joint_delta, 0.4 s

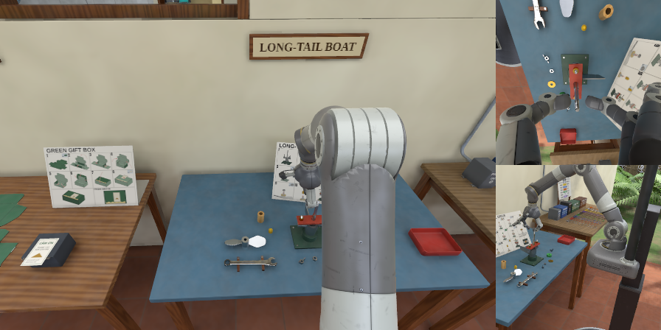R joints 1 32 -7 95 -20 57 -16, 648 -94 260, 6 -14 -99, 100 -3 6, 23, tips 0 -24 158, 30 122 159, 0 22 160, -30 125 157. Torso joints 806. Base. Camera 26 154 927, 78 -2 -63, -3 -100 0

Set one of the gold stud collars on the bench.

R492569503526517381543500t500500500i500504496m500500500r500501500 B500500500
